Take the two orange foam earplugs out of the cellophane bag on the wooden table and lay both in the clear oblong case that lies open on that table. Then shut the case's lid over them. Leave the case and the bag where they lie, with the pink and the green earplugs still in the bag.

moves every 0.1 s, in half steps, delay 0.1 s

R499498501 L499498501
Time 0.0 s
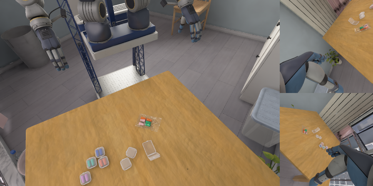C548 R417581369500600500546500411081t513490603i518589604m503590605r489590602e422484451 L543587411500600500454500589081t513510603i518411604m503411605r489410602e500484484

Lt506497501i500497499m500499500
Lt531478501i501492497m500492499r500497499
R500498503 L500498503t548452489i503480488m500481496r499489496
Lt541431472i504474481m500470487r497477488
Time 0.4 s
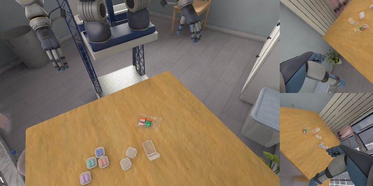C548 R417581369500600500546500411081t513490603i518589604m503590605r489590602e422484451 L543587411500600500454500589081t524505605i518408603m503408605r489409602e500484484

Lt508427461i504477481m500472483r496475483
Lt487449470i502487487m500486490
Lt483474484i501496496m500492493
Lt490491495i501498498m500497498r500498498
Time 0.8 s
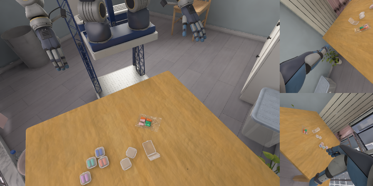C548 R417581369500600500546500411081t513490603i518589604m503590605r489590602e422484451 L543587412500600500454500589028t556420567i522383586m503375590r486382585e500484484

Lt495501504i501505505m500523514r501510508
Lt492509511i502514511m501571513r503550518
Lt486514513i502520514m501589477r505582494
Lt481515510i502513508m501562452r505571458
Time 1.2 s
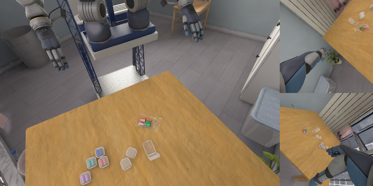C548 R417581369500600500546500411081t513490603i518589604m503590605r489590602e422484451 L543587412500600500454500589000t544421573i524393594m504425606r488415601e500484484

Lt487510505i500510505m500522456r502535450
Lt492506501i499507503
Lt497502501m500499494
Lt501501500i500502501m500500498r500499497
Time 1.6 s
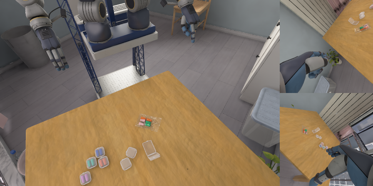C548 R417581369500600500546500411081t513490603i518589604m503590605r489590602e422484451 L543587412500600500454500589000t528433579i524407602m504467555r491469551e500484484

Lt518508505
Lt520526515
Lt517527514
Lt516528508
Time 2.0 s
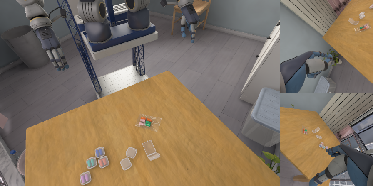C548 R417581369500600500546500411081t513490603i518589604m503590605r489590602e422484451 L543587412500600500454500589000t544448590i524407602m504467554r491468550e500484484

Lt517535502
Lt517541495
Lt512541490
Lt506537486
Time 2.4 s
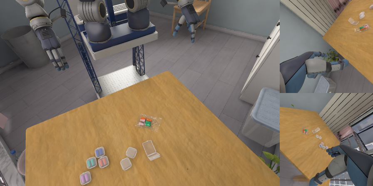C548 R417581369500600500546500411081t513490603i518589604m503590605r489590602e422484451 L543587412500600500454500589035t562485595i524407602m504467554r491468550e500484484

Lt502525488
Lt500514492
hold
hold
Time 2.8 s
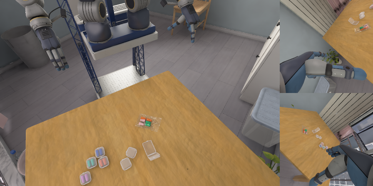C548 R417581369500600500546500411081t513490603i518589604m503590605r489590602e422484451 L543587412500600500454500589071t568521581i524407602m504467554r491468550e500484484

hold
hold
hold
L498498504
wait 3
Rt506503501i500503499m500501500
Rt531522501i501508497m500508499r500503499
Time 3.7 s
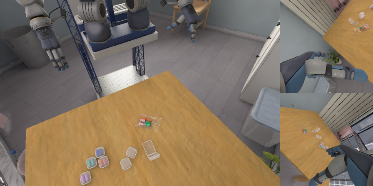C548 R417581369500600500546500411081t513490603i518589604m503590605r489590602e422484451 L543587412500600500454500589073t568523579i524407602m504467554r491468550e500484484

Rt548548489i503520488m500521494r499511496
Rt541569472i504526481m500527489r497523487
Rt508573461i504523481m500524486r496525483
Rt488551470i502513487m500516489
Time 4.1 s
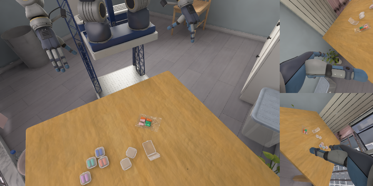C548 R417581369500600500546500411053t567547586i521610592m503614597r487607594e422484451 L543587412500600500454500589073t568523579i524407602m504467554r491468550e500484484

Rt483526484i501504496
Rt489509495i501502498m501502498r500503497
Rt494499504i501495504m501475515r500493507
Rt492491511i502486511m501429510r503454518
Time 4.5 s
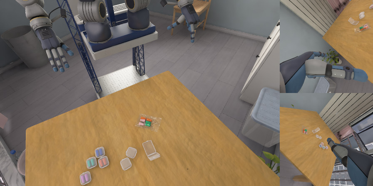C548 R417581369500600500546500411023t550585564i523617586m504624590r485619584e422484451 L543587412500600500454500589073t568523579i524407602m504467554r491468550e500484484

Rt487486513i502479514m501414474r505419496
Rt482484512m500440450r506426461
Rt486492504m500480458r501462450
Rt492495501i500495502r500492471
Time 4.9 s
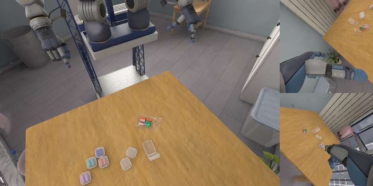C548 R417581369500600500546500411000t532569580i525597600m504533564r491533570e422484451 L543587412500600500454500589073t568523579i524407602m504467554r491468550e500484484

Rm500500495r501500492
Rt500497501m500500498r500501496
R499504501t500498500 L499502501
R499514501e500516500 L499514501e500516500
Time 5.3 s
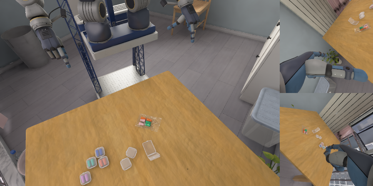C548 R417581369500600500546500411000t528566580i525593601m504534554r492532551e422484451 L543587412500600500454500589073t568523579i524407602m504467554r491468550e500484484

R500528503r500500499e500534503 L500530503e499534501
R500542503e500544500 L500542503e501544501
R499550501e499544493 L500550503e511544498
R500550503e499542493 L500550503e511542498
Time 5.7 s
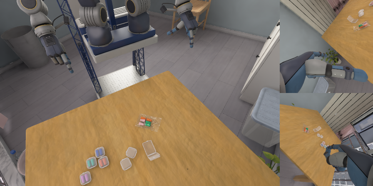C548 R417587369500600500546500411000t528565579i525593601m504534554r491532550e422490451 L543593412500600500454500589073t568523579i524407602m504467554r491468550e500490484

R500542503e499540499 L500542503e504540499
R499536501e500540500 L499536501e499540501
R499538501e500540500 L499538501e500540500
R500538503e500540500 L500538503e500540500
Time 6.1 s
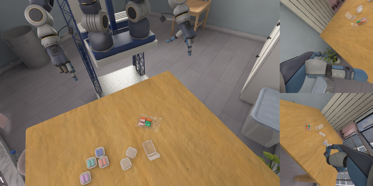C548 R417599369500600500546500411000t528565579i525593601m504534554r491532550e422499450 L543605412500600500454500589073t568523579i524407602m504467554r491468550e502499484

R500536503e501540501 L500536503e497540500
R499536501e501540501 L500536500e497540500
R500530500e501540504 L500532500e493540501
R499518501e501530507 L500518503e489530502
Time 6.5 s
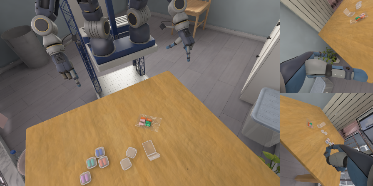C548 R417606369500600500546500411000t528565579i525593601m504534554r491532550e422508450 L543612412500600500454500589073t568523579i524407602m504467554r491468550e501508484

hold
L499498501
hold
hold
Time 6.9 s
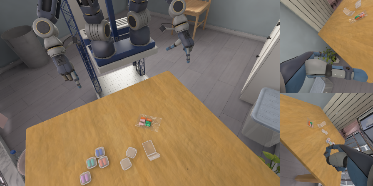C548 R417609369500600500546500411000t528565579i525593601m504534554r491532550e422512451 L543615412500600500454500589073t568523579i524407602m504467554r491468550e500512484

hold
R519504488500488500500 L483502488500506500500
R538510473500474500500 L466502472500514500500
R548512464501466501500 L451502456500520500500
R554512461501464501500 L438504445500524500500
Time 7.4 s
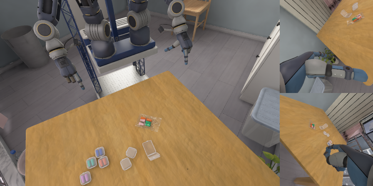C548 R420609367500600500551500414000t528565579i525593601m504534554r491532550e422512447 L541615410500600500457500590073t568523579i524407602m504467554r491468550e500512483

R557512458500464500500 L433504439503526500500
R555512460500464500500 L432504438503526500500
R557512458500464500500 L433502437500528500500
R560512458500464500500 L433504437500528500500
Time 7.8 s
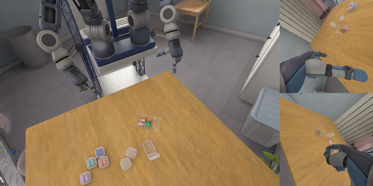C548 R433613357499600501575502434000t528565579i525593601m504534554r491532550e422516435 L526617396500600502477498597073t568523579i524407602m504467554r491468550e500514475

R561512457499462501500 L432504435501526501500
R561512457499462501500 L432504432501526501500
R564512457500464500500 L432504432500528500500
R563514456501464501500 L433506434500526500500
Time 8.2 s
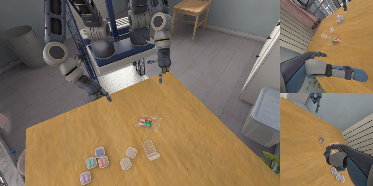C548 R446616347497600500591503458000t528565579i525593601m504534554r491532550e424522422 L511618381500600503497497600073t568523579i524407602m504467554r491468550e498517465

R562520461501466501500 L442512437500524500500
R559526467500472500500 L454520442500520500500
R553534478500484500500 L469532449
R547542486 L482542457
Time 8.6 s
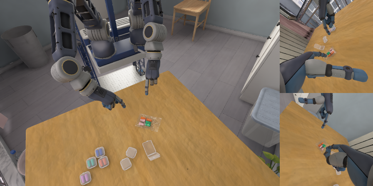C548 R458620339496600501598504479000t528565579i525593601m504534554r491532550e428532409 L500620369501600504514496599073t568523579i524407602m504467554r491468550e497523454

R541544492 L490544463499500501500
R537542496 L494540470
R521526499 L498522483
L499506496
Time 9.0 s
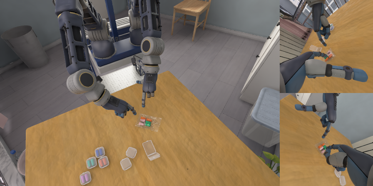C548 R468629336496600501599504484000t528565579i525593601m504534554r491532550e432538403 L496630359500600504516496599073t568523579i524407602m504467554r491468550e499530443

hold
hold
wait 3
R500496503
hold
